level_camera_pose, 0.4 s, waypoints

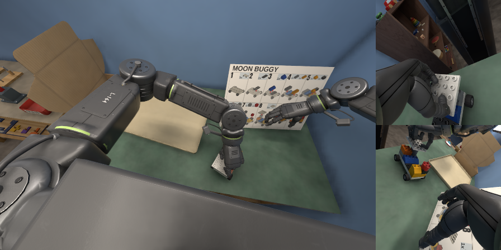R 375 442 270, 0 100 0, -99 0 12, 80, tips 13 -7 104, 18 85 106, 3 85 106, -11 86 102, -23 82 89. L 133 481 118, -2 100 2, -18 -2 98, 17, tips 14 -19 91, 14 -58 92, 5 -38 53, -8 -36 48, -19 -35 43. Camera 581, 0 86 52, 100 0 0
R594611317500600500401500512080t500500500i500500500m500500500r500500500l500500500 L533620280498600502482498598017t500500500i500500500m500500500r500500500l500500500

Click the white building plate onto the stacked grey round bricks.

R594611318500600500401500512080i500501500l499503498 L533623280498600502482498598001t501489495i502510496m500500499r500499499l500500499
